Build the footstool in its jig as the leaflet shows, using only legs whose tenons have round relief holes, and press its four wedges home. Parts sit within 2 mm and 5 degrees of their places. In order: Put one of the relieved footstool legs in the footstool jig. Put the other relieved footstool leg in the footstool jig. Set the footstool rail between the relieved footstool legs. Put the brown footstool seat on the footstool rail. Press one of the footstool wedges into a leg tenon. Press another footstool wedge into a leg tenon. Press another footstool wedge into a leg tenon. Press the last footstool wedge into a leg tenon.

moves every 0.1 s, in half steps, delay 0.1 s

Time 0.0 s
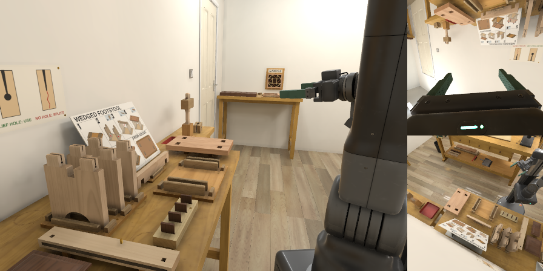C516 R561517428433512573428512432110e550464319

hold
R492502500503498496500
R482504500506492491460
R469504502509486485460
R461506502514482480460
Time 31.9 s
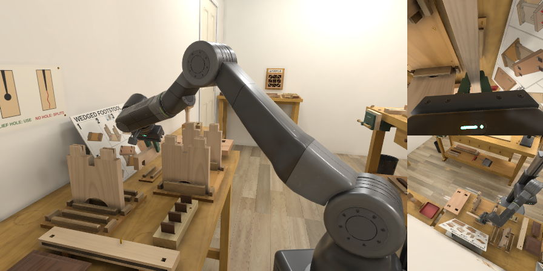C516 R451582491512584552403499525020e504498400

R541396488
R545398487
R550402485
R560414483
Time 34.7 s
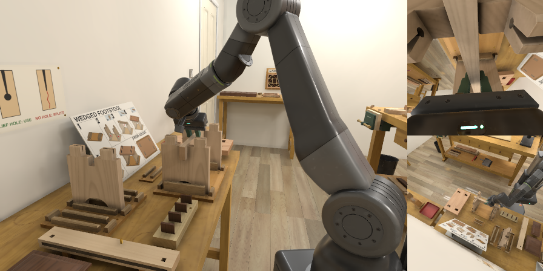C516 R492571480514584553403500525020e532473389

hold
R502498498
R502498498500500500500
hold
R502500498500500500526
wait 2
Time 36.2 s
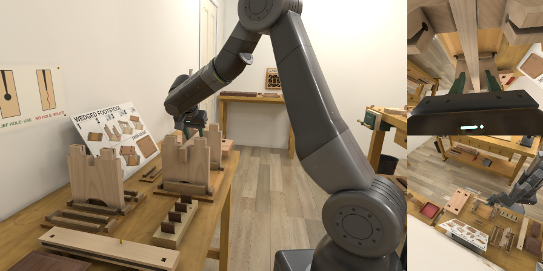C516 R491565480513584553403499525046e534471386

R502432490502500502500
R499444485
R495458475498500500500
R491468465
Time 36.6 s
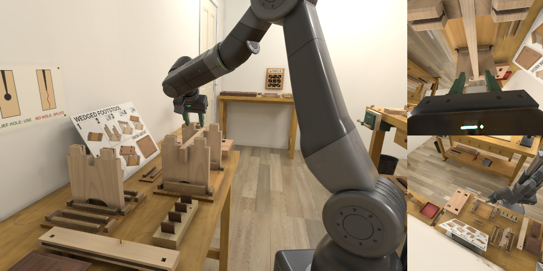C516 R491553477512584553403498525046e537468382

R491476465498500498500
R494484470
R497492483500502498500
R501496494
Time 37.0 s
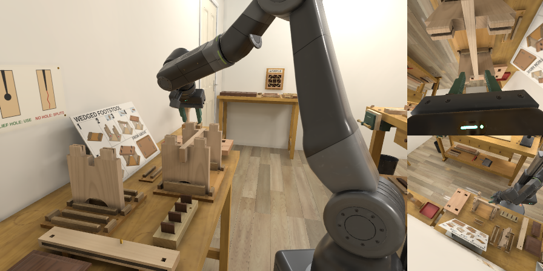C516 R489549471514584552403500525046e539466378

R500498498500500500500
hold
hold
B499497500
B497492500
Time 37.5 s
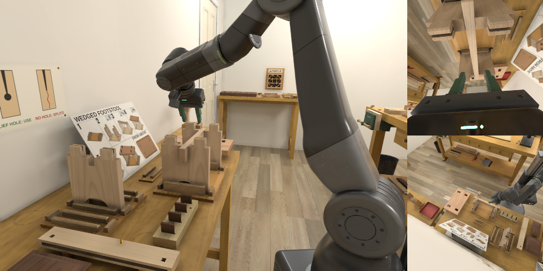C516 R489549471514584552403500526046e539466378

B494485500
B492479500
B490474500
B488469500
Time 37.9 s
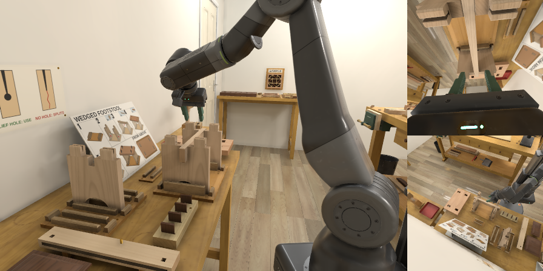C516 R491549478514584552403500526046e541466384

B487464500
B485459500
B483454500
B481450500
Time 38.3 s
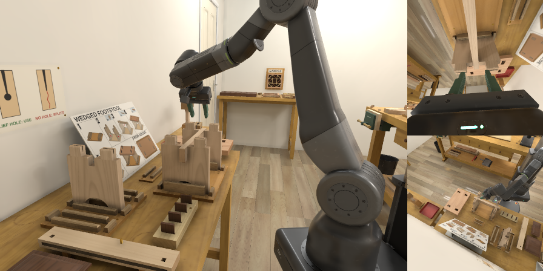C516 R496549495514584552403500526046e545466400

B479446500
B478442500
B477439500
B477437500
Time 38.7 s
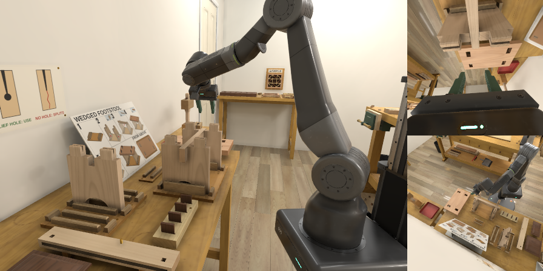C516 R504549520514584552403500526046e553466424

B476436500
B475434500
B475433500
B475432500
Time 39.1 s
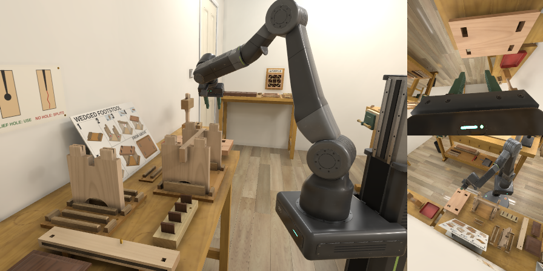C516 R513549550514584552403500526046e561466453

B474433500
B474433500
B475434500
B476436500
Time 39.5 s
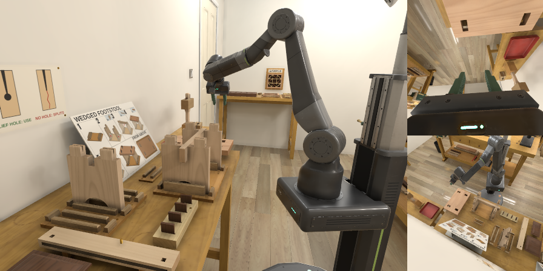C516 R522549580514584552403500526046e571466484

B477439501
R503498496 B478441501
B479444500
B480448500
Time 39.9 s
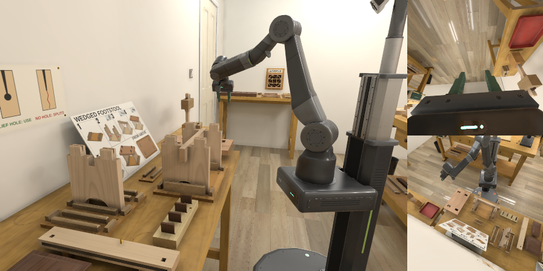C516 R530549608514584552403500525046e579466511

B482452500
B484456500
B485460500
B487465500
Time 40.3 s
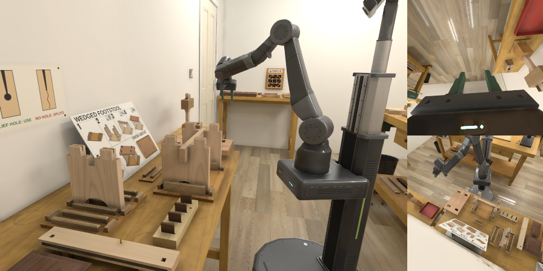C516 R536549629514584552403500525046e586466534

B489471500
B491477500
B493483500
B496488500
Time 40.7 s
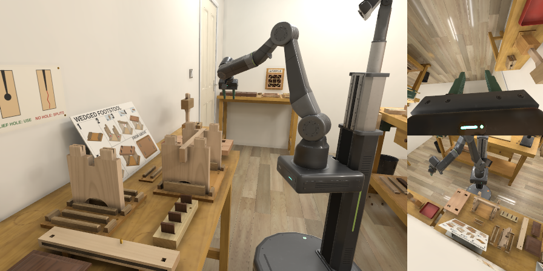C516 R540549641514584552403500525046e590466547

B498494500
hold
hold
R495506495503496507496
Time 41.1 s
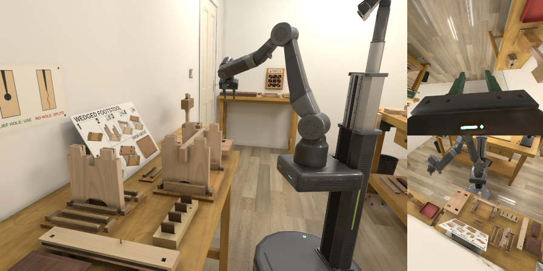C516 R541549643514584552403500525046e591466550

R487518493505490515500
R480526490508484522500
R474530485509482526500
R473532482508480530500
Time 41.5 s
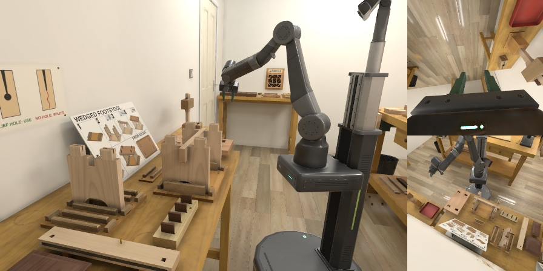C516 R537554642499583556402487517042e593465549

R473532480506478530500
R472534478504476529500
R472534478504476531500
R472532476502476531500
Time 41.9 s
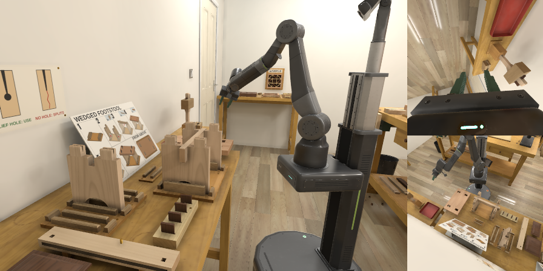C516 R530561638472577558406466500042e596464548

R473530474498476530500
R473530472494476529500
R475532473495474527500
R475532471493472525500
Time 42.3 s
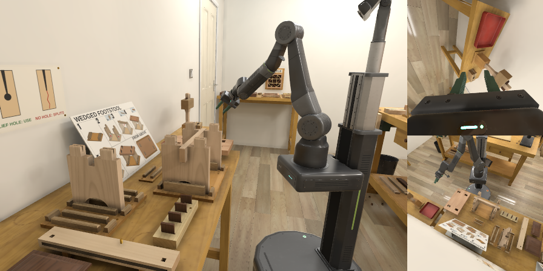C516 R524568633446568549418446485042e596465551

R476530469489472524500
R478528469487472524500
R480528467485472524500
R482528468486470522500
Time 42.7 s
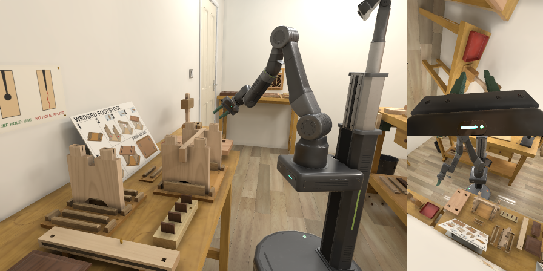C516 R518576625424559527435428473042e593469562

R482526468486470520500
R484526468484470517500
R484526466482470517500
R486526467482470517500
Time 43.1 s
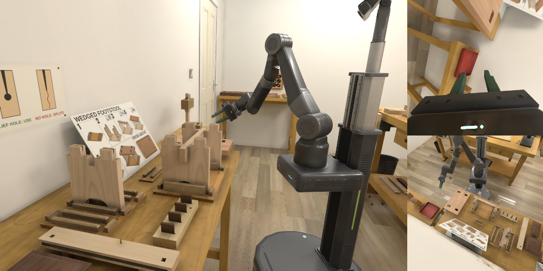C516 R515581619414551505450419470042e591474571

R488526467483468515500
R488526467483468513500
R490526467483468513500
R491526465483468513500
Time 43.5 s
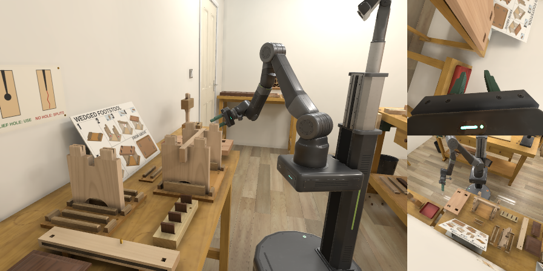C516 R512587611411538475469409472042e586486587

R492524468484468511500
R494524466484468511500
R494524466484468511500
R494524466484468509500
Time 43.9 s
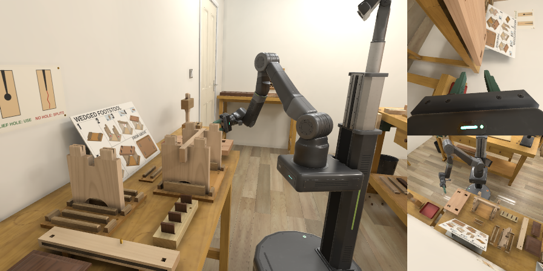C516 R510592605416528453481405477042e583495595

R496522467484466507500
R498522467484466507500
R498520467484466507500
R498518467484466507500
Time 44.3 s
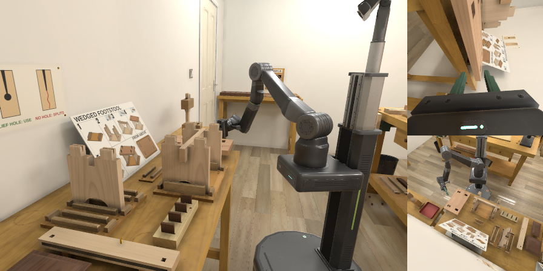C516 R509598597432515428492401487042e576511603

R498516469484466507500
R498512469484468507500
R498508471487470506500
R498502477491476504500
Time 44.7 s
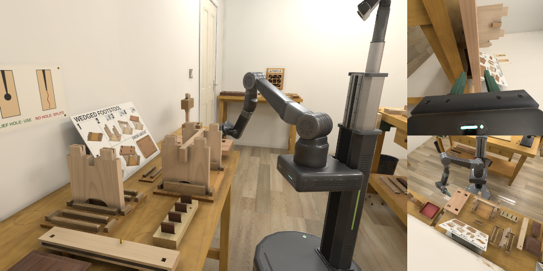C516 R508601591449504414498400496042e571520606

R501500484493484503500
R502498490
hold
hold
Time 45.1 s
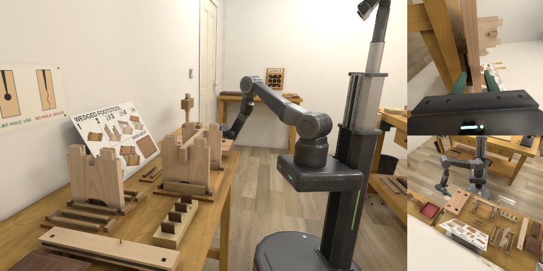C516 R508601589458500409500400500042e567525606

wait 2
R493498482
R485498462500498502500
R476498444
R472498435
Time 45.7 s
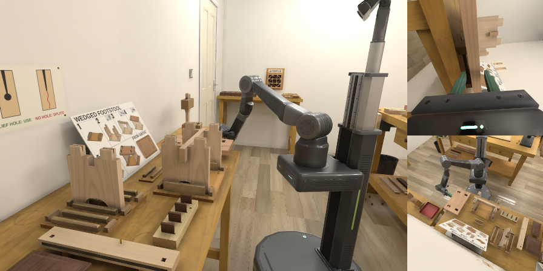C516 R507601585459500409500400500042e565525604

R476498438
R480498447
R485496460
R489496471
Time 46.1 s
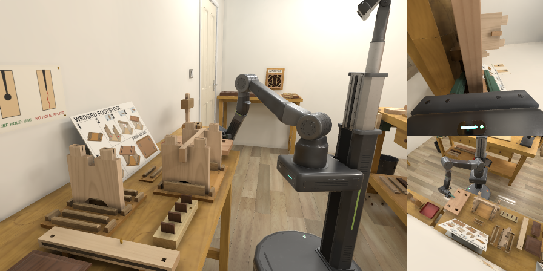C516 R501601572459499409501400500042e559522597

hold
R501500496
R502500498500500500460
R502498498500500500460
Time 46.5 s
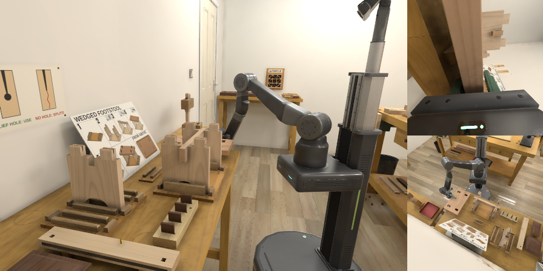C516 R499601569459499409501400500042e557522595

R502498498500500500460
hold
R500498498500500500466
hold
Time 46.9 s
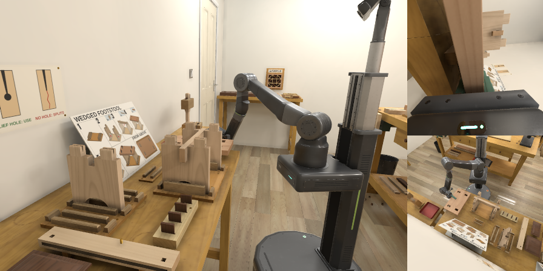C516 R499601569459500409500400500026e557522595

hold
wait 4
R500474498500502502500
R501446496500506502500
R502414490498514502500
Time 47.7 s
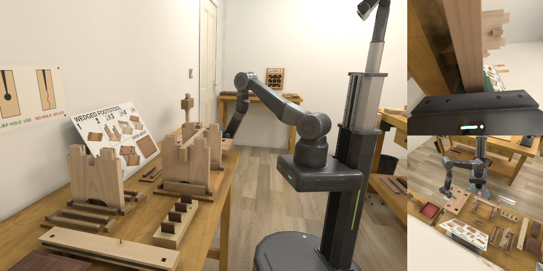C516 R499598569458501409500400499026e557520595

R503396484495520503500
R504388478495524503500
R505390474497524504500
R506394471497526504500
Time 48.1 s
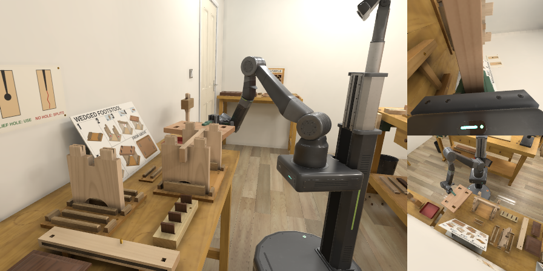C516 R499577565442500418500400500026e564500585

R505396464498528502500
R503400454498530502500
R501408443497532504500
R500424431497532504500
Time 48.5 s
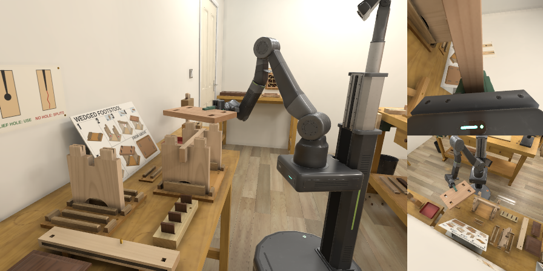C516 R499556557424500435499400500026e576479567

R500440420499530504500
R500458418499528504500
R501472421499526504500
R503480423500524502500
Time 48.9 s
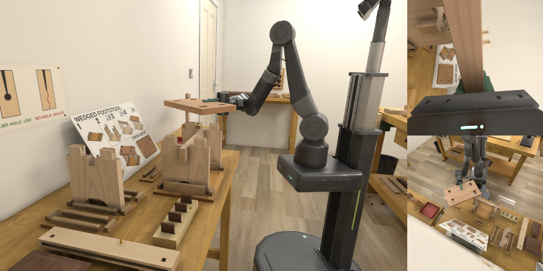C516 R499545541410500457500400500026e586466543

R505482425500520502500
R504484429499518504500
R505488434499516504500
R507488436499516504500
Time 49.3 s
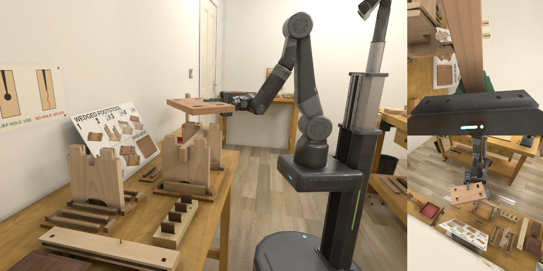C516 R500543525403501475499400500026e595461525

R507488436499516504500
R507490434499516504500
R505492434499516504500
R503490431499516504500
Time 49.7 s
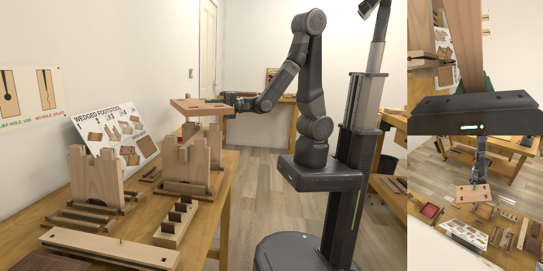C516 R501542509400500491500400500026e604459515

R500490429499518504500
R497492424499522504500
R492494419499524504500
R490500418499528504500
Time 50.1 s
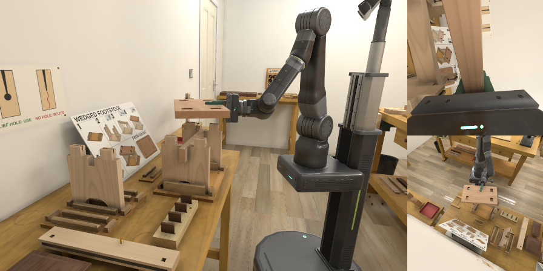C516 R500541495400500508500400501026e604460510

R487510420500530502500
R488528428500530502500
R491540445501528504500
R494544466501522504500
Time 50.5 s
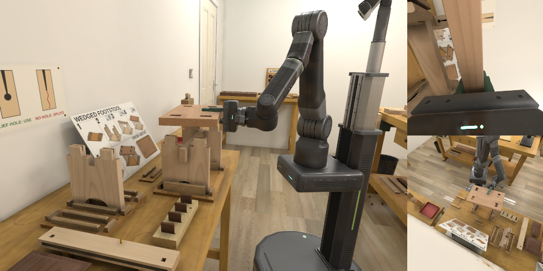C516 R498546478406501533499400501026e595465495

R499536484500514502500
R503516496
R502500500
hold
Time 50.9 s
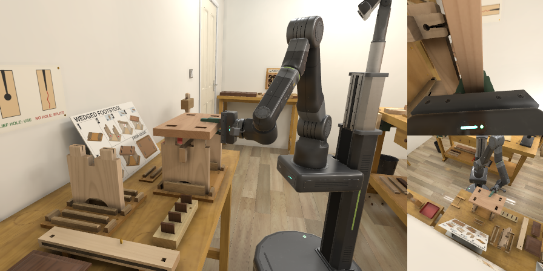C516 R497553474409501541499400502026e588472484

R502494502503500505500
hold
hold
hold
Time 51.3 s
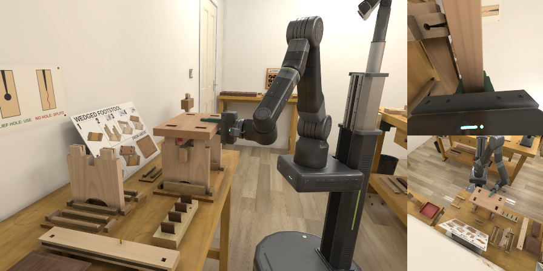C516 R497553474409500541500400501026e587472483

hold
R501494504503502505500
R501494506
R501494504502500502500
R503494505
hold
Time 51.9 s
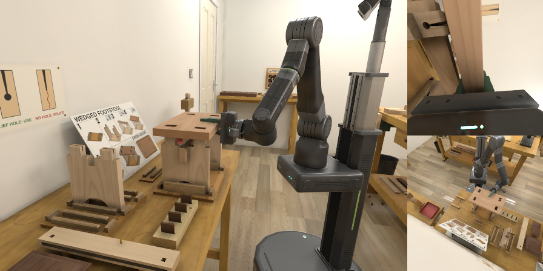C516 R497553475409500542500400500026e587472483

hold
R502498500
R502504500501500504500
R502506500
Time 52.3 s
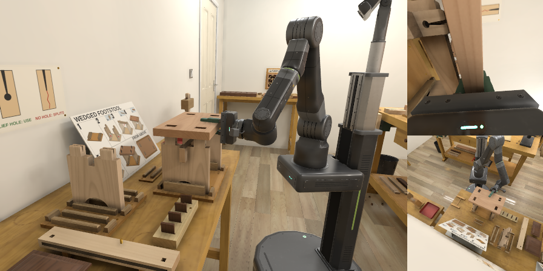C516 R497554475409500542500400500026e587473483

R502508502
R502508502
R502508502
R502508502
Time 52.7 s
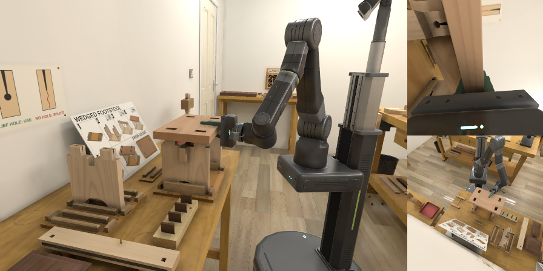C516 R497556474409500542500400500026e585474481

R504510503
R502514502
R502516502
R502514502
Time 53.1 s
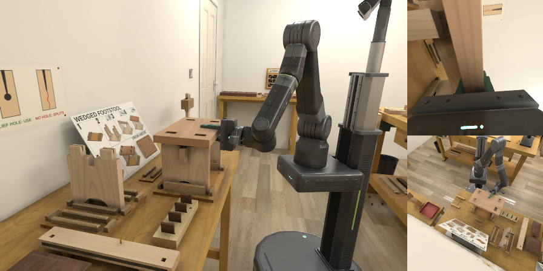C516 R497560474409499542501400500026e583476479

R504510503
R504504503
hold
hold
